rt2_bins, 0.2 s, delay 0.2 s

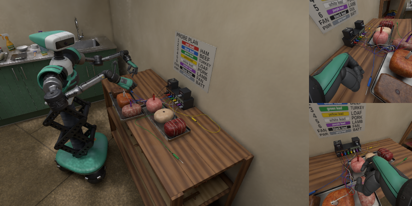R 541 -212 239, 18 56 -81, 94 -34 -3, 11, tips 17 28 107, 17 66 108, 7 43 74, -10 40 66, -22 39 59. L 558 128 154, -19 -40 -89, -93 37 3, 0, tips 21 -44 80, 17 -48 125, 6 -43 74, -10 -40 66, -22 -38 60. Base. Camera 565 -1378 905, 10 81 -57, 99 -13 0

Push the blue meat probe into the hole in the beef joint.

0 128 128 128 128 128 128 225 128 128 128 128 128 128 128 128 128 128 128 128 128 128 128 128 124 107 134 129 105 255 128 128 128 128 128 128 128 128 128 128 128 128 128 128 128 128 128 128
